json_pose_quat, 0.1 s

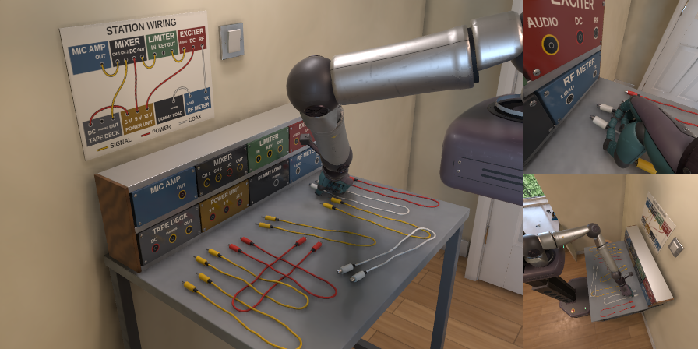R 594 -221 -5, 45 2 -89, 4 -100 0, 0, tips 18 39 105, 19 52 107, 7 44 65, -9 41 57, -21 41 52. Base. Camera -76 785 594, 61 -68 -41, -76 -65 -3
{"arm": {"position": [0.594, -0.221, -0.005], "rotation": [0.005, -0.972, -0.021, -0.234], "gripper": 0.000, "thumb": [0.018, 0.039, 0.105], "index": [0.019, 0.052, 0.107], "middle": [0.007, 0.044, 0.065], "ring": [-0.009, 0.041, 0.057], "little": [-0.021, 0.041, 0.052]}, "base": [0.000, 0.000, 0.000]}

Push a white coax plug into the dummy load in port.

{"arm": {"position": [0.595, -0.212, 0.018], "rotation": [0.017, -0.974, -0.014, -0.227], "thumb": [0.021, 0.057, 0.093], "index": [0.023, 0.035, 0.094], "middle": [0.007, 0.045, 0.063], "ring": [-0.010, 0.042, 0.056], "little": [-0.021, 0.041, 0.051]}}
